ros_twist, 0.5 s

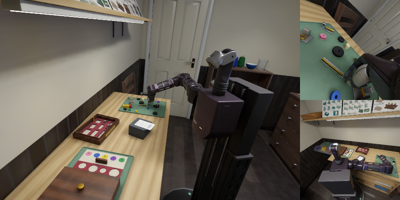R 225 -633 26, 0 0 -100, -25 -97 0, 2, tips 13 29 104, 14 50 104, 5 37 59, -8 34 53, -18 33 48. Base. Camera 583 670 669, -25 -88 -41, -97 23 8

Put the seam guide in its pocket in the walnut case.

twist: {linear: {x: 0.016, y: 0.010, z: 0.075}, angular: {x: 0.04, y: -0.01, z: 0.23}}
gripper: {position: 0.000}
thumb: {thumb_x: 0.000, thumb_y: 0.003, thumb_z: -0.001}
index: {index_x: 0.001, index_y: -0.004, index_z: -0.001}
middle: {middle_x: 0.000, middle_y: 0.000, middle_z: -0.006}
ring: {ring_x: 0.000, ring_y: 0.000, ring_z: -0.003}
little: {little_x: -0.001, little_y: 0.001, little_z: -0.006}
cmd_vel: {linear: {x: 0.000, y: 0.000}, angular: {z: 0.000}}
